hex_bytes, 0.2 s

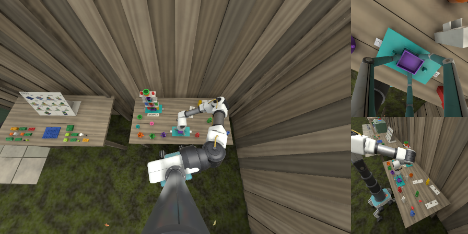R 54 1277 325, 0 100 1, 100 0 -1, 58, tips 0 -34 198, 31 19 199, -31 19 199. Base. Camera 1308, 0 93 36, 100 0 0

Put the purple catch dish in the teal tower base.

80080A809800800800C02800800800800800800800800800800800800
